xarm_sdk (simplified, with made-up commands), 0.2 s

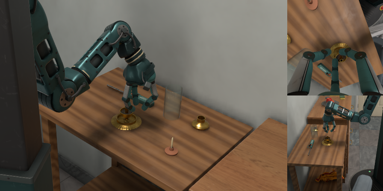R 379 -239 91, 1 0 -100, 12 99 0, 26, tips 0 -21 152, 18 11 152, -18 11 152. Base. Camera -752 -383 812, 85 10 -52, 14 -99 5
arm.set_servo_cartesian([379.4, -239.2, 90.6, 179.7, 0.4, 172.9])
arm.set_gripper_position(147)
arm.move_thumb(0.0, -20.9, 152.4)
arm.move_index(18.4, 10.6, 152.1)
arm.move_middle(-18.2, 10.5, 152.3)
base.move(0.0, 0.0, 0.0)

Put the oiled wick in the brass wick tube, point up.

arm.set_servo_cartesian([347.8, -277.7, 91.0, 179.9, 0.3, 172.9])
arm.set_gripper_position(146)
arm.move_thumb(0.0, -21.0, 152.4)
arm.move_index(18.5, 10.8, 152.1)
arm.move_middle(-17.8, 10.4, 152.5)
base.move(0.2, 0.0, 0.0)
